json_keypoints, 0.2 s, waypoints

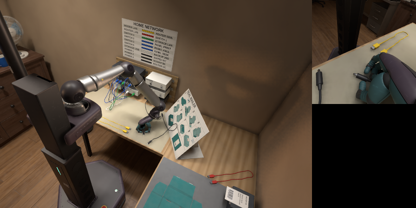R 343 -267 -3, -32 -19 -93, -50 86 0, 10, tips 18 29 106, 18 65 108, 6 44 74, -10 40 66, -21 39 60. Base. Camera -411 -650 997, 71 29 -64, 45 -89 9
{"arm": {"points": [382.2, -244.0, 108.0, 350.7, -279.8, -3.1, 335.6, -253.9, -3.2], "thumb": [17.7, 29.1, 106.3], "index": [17.5, 64.5, 107.8], "middle": [6.4, 43.8, 74.2], "ring": [-9.9, 40.1, 65.9], "little": [-21.5, 39.1, 59.6]}, "base": [0.0, 0.0, 0.000]}

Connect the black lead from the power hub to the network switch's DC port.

{"arm": {"points": [382.2, -244.0, 108.2, 349.1, -276.9, -2.9, 337.5, -256.9, -3.0], "thumb": [17.7, 34.1, 106.3], "index": [18.5, 59.5, 107.8], "middle": [6.4, 43.8, 74.3], "ring": [-9.9, 40.1, 65.4], "little": [-21.3, 39.1, 59.7]}}
